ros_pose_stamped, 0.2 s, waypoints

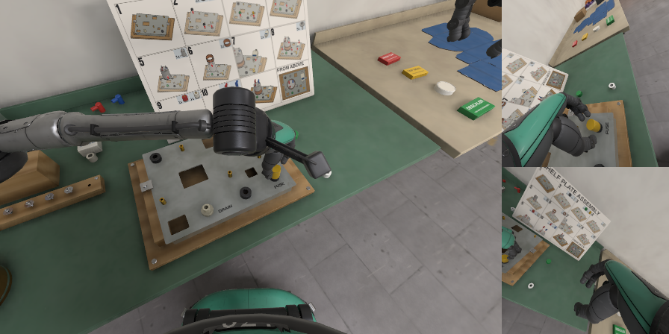R 436 -325 339, -1 -3 -100, 94 34 -2, 36, tips 15 21 125, 24 72 125, 7 72 125, -10 40 66, -21 39 59. L 398 -65 105, 0 0 -100, -81 58 -1, 35, tips 15 -22 125, 24 -72 125, 6 -72 125, -10 -41 66, -21 -39 60. Base. Head -2 47. Camera 138 -3 471, 57 -2 -82, -4 -100 0
right_pose: {position: {x: 0.4360, y: -0.3245, z: 0.3385}, orientation: {x: 0.574, y: 0.818, z: -0.016, w: 0.004}}
right_gripper: {position: 0.0356}
right_thumb: {thumb_x: 0.0147, thumb_y: 0.0213, thumb_z: 0.1246}
right_index: {index_x: 0.0238, index_y: 0.0721, index_z: 0.1252}
right_middle: {middle_x: 0.0066, middle_y: 0.0717, middle_z: 0.1250}
right_ring: {ring_x: -0.0098, ring_y: 0.0400, ring_z: 0.0657}
right_little: {little_x: -0.0213, little_y: 0.0386, little_z: 0.0593}
left_pose: {position: {x: 0.3977, y: -0.0652, z: 0.1053}, orientation: {x: -0.457, y: 0.889, z: -0.002, w: 0.001}}
left_gripper: {position: 0.0347}
left_thumb: {thumb_x: 0.0153, thumb_y: -0.0219, thumb_z: 0.1246}
left_index: {index_x: 0.0236, index_y: -0.0716, index_z: 0.1255}
left_middle: {middle_x: 0.0061, middle_y: -0.0717, middle_z: 0.1253}
left_ring: {ring_x: -0.0096, ring_y: -0.0405, ring_z: 0.0656}
left_little: {little_x: -0.0214, little_y: -0.0390, little_z: 0.0597}
base: {forward: 0.0000, left: 0.0000, turn_left: 0.000}
head: {pan: -0.036, tilt: 0.818}

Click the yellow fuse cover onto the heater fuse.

right_pose: {position: {x: 0.4359, y: -0.3243, z: 0.3387}, orientation: {x: 0.575, y: 0.818, z: -0.016, w: 0.005}}
right_gripper: {position: 0.0357}
right_thumb: {thumb_x: 0.0148, thumb_y: 0.0214, thumb_z: 0.1246}
right_index: {index_x: 0.0237, index_y: 0.0724, index_z: 0.1254}
right_ring: {ring_x: -0.0099, ring_y: 0.0399, ring_z: 0.0657}
right_little: {little_x: -0.0207, little_y: 0.0387, little_z: 0.0588}
left_pose: {position: {x: 0.3851, y: -0.0568, z: 0.1029}, orientation: {x: -0.457, y: 0.889, z: 0.000, w: 0.001}}
left_gripper: {position: 0.0348}
left_thumb: {thumb_x: 0.0152, thumb_y: -0.0221, thumb_z: 0.1246}
left_index: {index_x: 0.0236, index_y: -0.0715, index_z: 0.1254}
left_middle: {middle_x: 0.0060, middle_y: -0.0714, middle_z: 0.1253}
left_little: {little_x: -0.0215, little_y: -0.0388, little_z: 0.0598}
base: {forward: 0.0000, left: -0.0002, turn_left: 0.000}
